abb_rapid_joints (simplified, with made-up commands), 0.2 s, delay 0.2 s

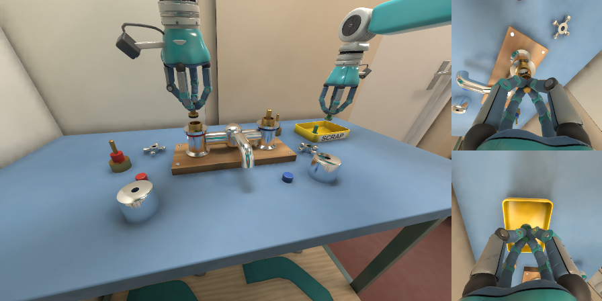R joints 73 59 -69 55 90 -87 -131, 575 -452 83, -1 -1 -100, -79 62 0, 5, tips 0 -10 122, 8 0 122, 0 8 122, -10 0 122. L joints 123 17 -119 76 -50 53 137, 503 -14 140, 16 -3 -99, 28 96 2, 5, tips 0 9 122, 9 0 122, 0 -9 122, -9 0 122. Torso joints 446. Base. Camera 166 -18 214, 85 -17 -50, -20 -98 0
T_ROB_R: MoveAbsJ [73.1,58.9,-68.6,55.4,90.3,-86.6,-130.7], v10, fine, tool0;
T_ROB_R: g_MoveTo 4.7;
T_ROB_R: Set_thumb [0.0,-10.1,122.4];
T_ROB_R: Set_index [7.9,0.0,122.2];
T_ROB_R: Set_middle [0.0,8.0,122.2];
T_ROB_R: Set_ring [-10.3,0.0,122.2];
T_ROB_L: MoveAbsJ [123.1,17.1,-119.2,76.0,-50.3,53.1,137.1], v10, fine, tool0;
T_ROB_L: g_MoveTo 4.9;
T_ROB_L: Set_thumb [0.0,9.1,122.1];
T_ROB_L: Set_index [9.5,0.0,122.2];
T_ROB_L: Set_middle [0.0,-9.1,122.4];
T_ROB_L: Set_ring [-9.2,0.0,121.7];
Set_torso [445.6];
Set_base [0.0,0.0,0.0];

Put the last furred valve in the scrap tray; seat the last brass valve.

T_ROB_R: MoveAbsJ [71.2,58.0,-68.6,54.5,89.7,-84.7,-131.3], v100, fine, tool0;
T_ROB_R: g_MoveTo 0.0;
T_ROB_R: Set_thumb [0.0,18.2,99.1];
T_ROB_R: Set_index [-28.1,-2.0,87.7];
T_ROB_R: Set_middle [-1.0,-28.0,88.1];
T_ROB_R: Set_ring [26.7,-2.0,85.2];
T_ROB_L: MoveAbsJ [122.4,16.3,-119.6,75.8,-50.7,52.2,137.5], v50, fine, tool0;
T_ROB_L: g_MoveTo 0.0;
T_ROB_L: Set_thumb [0.0,-18.8,99.8];
T_ROB_L: Set_index [-27.5,0.0,85.9];
T_ROB_L: Set_middle [0.0,29.1,85.9];
T_ROB_L: Set_ring [25.8,0.0,88.7];
Set_base [-0.1,0.0,0.0];
